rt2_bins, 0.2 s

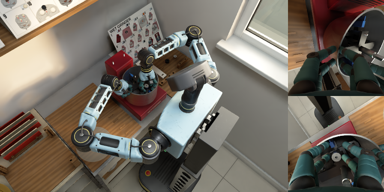R 344 -102 219, -16 11 -98, 57 82 0, 29, tips 19 -23 131, 19 23 131, -19 23 131, -19 -23 131. L 422 -11 213, -4 -46 -89, -9 -88 46, 0, tips 19 8 131, 19 -6 130, -19 -7 130, -19 7 130. Base. Camera -90 482 1311, 32 -41 -85, -78 -63 1

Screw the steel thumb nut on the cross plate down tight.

0 127 123 128 128 128 205 186 128 128 128 128 128 128 128 128 128 128 128 128 128 128 128 128 128 128 255 128 128 128 128 128 128 128 128 128 128 128 128 128 128 128
